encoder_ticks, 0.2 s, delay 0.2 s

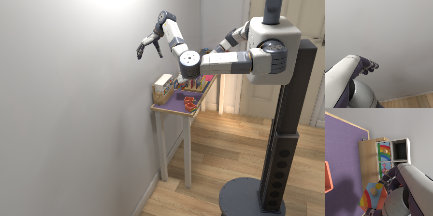R joints 28 66 -67 89 -4 -36 46, 521 -490 109, 20 -55 -81, 94 33 1, 32, tips 15 14 124, 15 78 125, 6 44 64, -10 41 57, -22 41 52. L joints 85 4 -62 76 43 -98 58, 641 -46 523, 0 0 -100, -100 0 0, 96, tips 15 12 123, 21 -106 124, 4 -106 125, -13 -107 122, -28 -104 102. Torso joints 921. Camera 353 1278 1020, 16 -84 -53, -99 -14 -7
2361,2794,1282,3061,2002,1642,2575,32,15,14,124,15,78,125,6,44,64,-10,41,57,-22,41,52,3018,2093,1346,2912,2541,931,2703,96,15,12,123,21,-106,124,4,-106,125,-13,-107,122,-28,-104,102,921

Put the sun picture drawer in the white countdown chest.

2457,2861,1170,3083,2003,1963,2380,17,16,32,121,17,60,122,6,45,63,-11,43,56,-22,42,51,3018,2093,1346,2911,2541,932,2702,96,15,12,123,21,-106,124,4,-106,125,-13,-107,122,-28,-104,102,921
